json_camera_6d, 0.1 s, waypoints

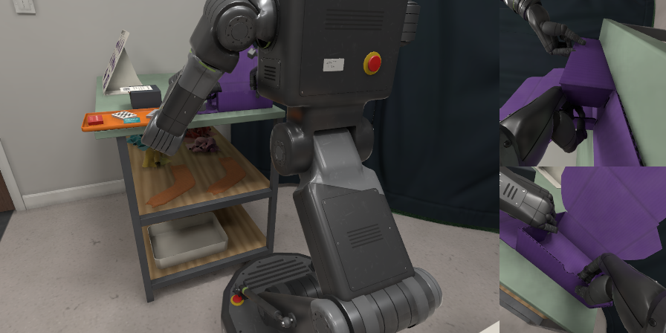R 27 -289 1181, -5 87 48, -51 -44 74, 0, tips 16 39 124, 26 52 126, 6 50 125, -10 40 62, -21 40 57. L -158 -278 1212, -14 23 96, -85 47 -23, 0, tips 12 -37 107, 19 -51 108, 7 -46 63, -10 -43 56, -22 -42 51. Base. Camera 1148, 2 -90 -44
{"right": {"position": [0.027, -0.289, 1.181], "rotation": [-0.861, 0.205, -0.465, -0.505, -0.443, 0.741], "gripper": 0.000, "thumb": [0.016, 0.039, 0.124], "index": [0.026, 0.052, 0.126], "middle": [0.006, 0.050, 0.125], "ring": [-0.010, 0.040, 0.062], "little": [-0.021, 0.040, 0.057]}, "left": {"position": [-0.158, -0.278, 1.212], "rotation": [0.508, 0.852, -0.129, -0.850, 0.472, -0.234], "gripper": 0.000, "thumb": [0.012, -0.037, 0.107], "index": [0.019, -0.051, 0.108], "middle": [0.007, -0.046, 0.063], "ring": [-0.010, -0.043, 0.056], "little": [-0.022, -0.042, 0.051]}, "base": [0.000, 0.000, 0.000]}

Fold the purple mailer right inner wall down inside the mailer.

{"right": {"position": [0.028, -0.288, 1.182], "rotation": [-0.856, 0.210, -0.471, -0.513, -0.442, 0.735], "gripper": 0.000, "thumb": [0.019, 0.072, 0.107], "index": [0.018, 0.033, 0.117], "middle": [0.004, 0.037, 0.116], "ring": [-0.010, 0.040, 0.059], "little": [-0.021, 0.040, 0.054]}, "left": {"position": [-0.158, -0.282, 1.210], "rotation": [0.508, 0.852, -0.125, -0.850, 0.472, -0.232], "gripper": 0.000, "thumb": [0.013, -0.035, 0.107], "index": [0.019, -0.053, 0.107], "middle": [0.007, -0.045, 0.063], "ring": [-0.011, -0.043, 0.056], "little": [-0.021, -0.041, 0.051]}, "base": [0.000, 0.000, 0.001]}
